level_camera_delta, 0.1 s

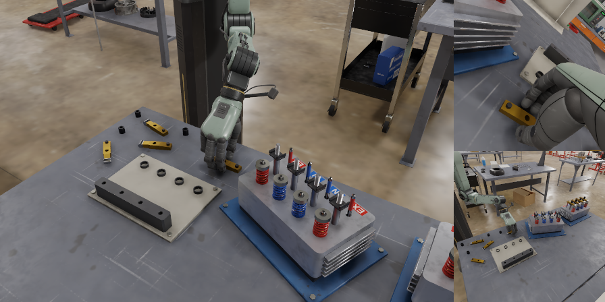R -12 683 851, -2 100 -3, -52 -3 -85, 32, tips 19 31 149, 31 82 150, 8 82 150, -13 49 80. Base. Camera 703, 0 61 79, 100 1 0

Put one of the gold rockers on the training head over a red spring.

R500501500500500500490t500506500i500494500m500495500r500500501 B500500500
